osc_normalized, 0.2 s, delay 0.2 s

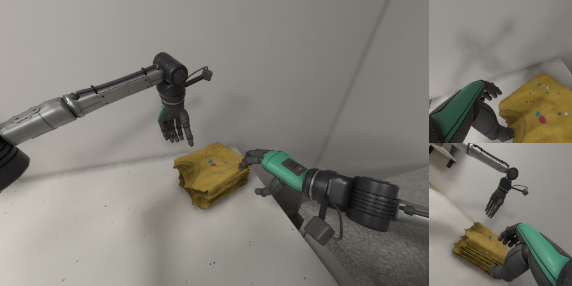R 472 -109 972, 46 38 -80, 65 48 60, 55, tips 15 12 124, 21 82 125, 4 81 125, -13 82 122, -28 84 109. L 623 76 1001, -20 -23 -95, -81 -50 29, 78, tips 15 0 124, 21 -93 126, 4 -93 125, -13 -94 121, -28 -95 107. Base. Head -2 22. Camera 173 -3 1270, 85 -3 -53, -3 -100 1

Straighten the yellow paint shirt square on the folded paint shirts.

[0.000, 0.000, 0.000, 0.000, 0.000, 0.000, -0.14, 0.000, 0.000, 0.000, 0.000, 0.000, 0.000, 0.000, 0.000, 0.000, 0.000, 0.000, 0.000, 0.000, 0.000, 0.000, -0.012, -0.075, -0.050, 0.055, -0.059, 0.009, -0.79, 0.000, 0.010, 0.000, 0.000, -0.011, 0.000, 0.000, -0.010, 0.000, 0.000, -0.010, 0.000, 0.000, -0.010, -0.007, 0.000, 0.000, 0.000, 0.000, 0.000]
